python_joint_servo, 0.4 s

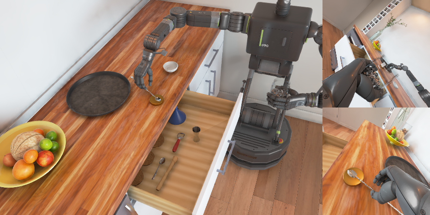R joints 117 76 -109 78 88 -53 26, 558 -542 289, 9 16 -98, 94 -33 4, 21, tips 15 29 124, 21 65 125, 4 65 125, -13 65 122, -28 67 109. L joints 30 33 -15 111 107 -53 40, 445 66 343, -35 -94 0, -94 34 -1, 51, tips 13 -15 123, 21 -86 124, 4 -77 126, -13 -83 121, -30 -87 110. Torso joints 226. Camera 1492 74 1254, -60 -35 -71, -42 90 -9
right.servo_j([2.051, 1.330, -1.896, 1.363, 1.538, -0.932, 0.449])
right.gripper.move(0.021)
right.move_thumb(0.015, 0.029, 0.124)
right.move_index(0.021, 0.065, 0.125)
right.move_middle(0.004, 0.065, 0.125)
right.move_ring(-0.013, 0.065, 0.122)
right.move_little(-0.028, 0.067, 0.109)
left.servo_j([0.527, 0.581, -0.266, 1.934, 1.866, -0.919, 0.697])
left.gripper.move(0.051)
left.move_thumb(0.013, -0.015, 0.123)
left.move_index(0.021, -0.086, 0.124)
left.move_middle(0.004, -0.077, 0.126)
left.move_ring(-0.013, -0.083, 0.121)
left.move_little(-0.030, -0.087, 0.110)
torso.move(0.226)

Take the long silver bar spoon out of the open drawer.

right.servo_j([2.045, 1.331, -1.897, 1.364, 1.537, -0.925, 0.450])
right.move_little(-0.028, 0.068, 0.109)
left.servo_j([0.533, 0.585, -0.268, 1.937, 1.863, -0.920, 0.701])
left.gripper.move(0.036)
left.move_thumb(0.020, -0.065, 0.105)
left.move_index(0.020, -0.061, 0.122)
left.move_middle(0.005, -0.055, 0.119)
left.move_ring(-0.012, -0.077, 0.121)
left.move_little(-0.027, -0.087, 0.110)
